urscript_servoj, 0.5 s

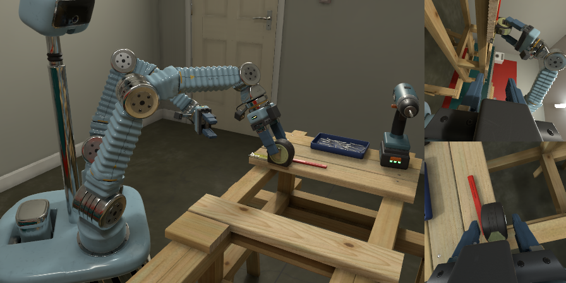R joints -45 21 -37 78 -37 72 64, 578 -267 852, 36 -41 -84, -75 -66 0, 62. L joints -5 14 -1 121 82 70 -44, 453 2 820, 9 -100 1, 0 1 100, 44. Torso joints 255. Camera 104 -1249 1303, 25 89 -38, 96 -26 2
servoj([-0.7817, 0.3683, -0.6468, 1.3679, -0.6426, 1.2511, 1.1164]) # right
rq_move(87) # right
servoj([-0.0826, 0.2519, -0.0222, 2.1036, 1.4352, 1.2256, -0.7700]) # left
rq_move(136) # left
set_torso([0.255])

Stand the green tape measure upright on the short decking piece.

servoj([-0.7821, 0.3692, -0.6461, 1.3670, -0.6421, 1.2528, 1.1166]) # right
rq_move(200) # right
